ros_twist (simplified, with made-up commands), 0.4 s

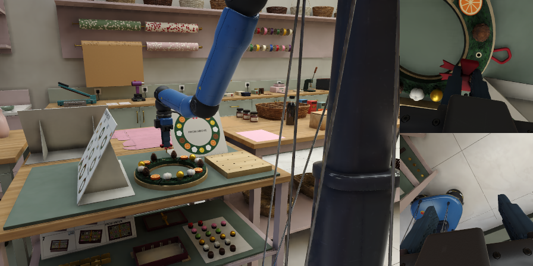R 555 -414 210, 0 0 -100, 0 -100 0, 94. L 530 459 123, -1 -1 -100, 95 30 -1, 17. Base. Camera -683 404 466, 97 -8 -24, -9 -100 -1

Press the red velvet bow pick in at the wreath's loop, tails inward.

right_twist: {linear: {x: 0.000, y: 0.000, z: 0.000}, angular: {x: 0.00, y: 0.00, z: 0.00}}
right_gripper: {position: 0.094}
left_twist: {linear: {x: 0.032, y: 0.064, z: -0.038}, angular: {x: 0.00, y: 0.00, z: -0.01}}
left_gripper: {position: 0.000}
cmd_vel: {linear: {x: 0.000, y: 0.000}, angular: {z: 0.000}}
